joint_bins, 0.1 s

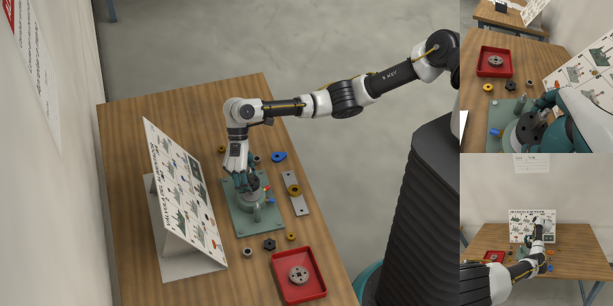R joints 34 31 65 65 -90 -46, 515 -366 113, -18 21 -96, 74 67 1, 48, tips 14 14 124, 25 77 125, 6 77 125, -10 43 56, -22 41 51. Torso joints 447. Base. Camera 1062 681 1562, -28 -61 -74, -88 48 -5

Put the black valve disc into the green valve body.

129 126 119 126 132 122 90 128 128 128 128 128 128 128 128 128 128 128 128 128 128 128 128 128 128 128
